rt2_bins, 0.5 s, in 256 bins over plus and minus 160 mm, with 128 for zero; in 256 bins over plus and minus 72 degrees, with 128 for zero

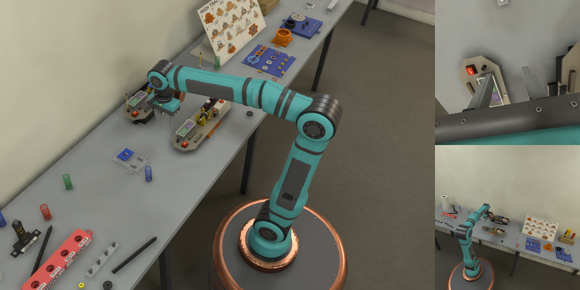R 539 -133 960, -1 0 -100, 94 -35 -1, 49. Camera 201 1031 2125, 8 -68 -73, -98 -17 6

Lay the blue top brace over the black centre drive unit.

0 196 191 116 128 128 127 141
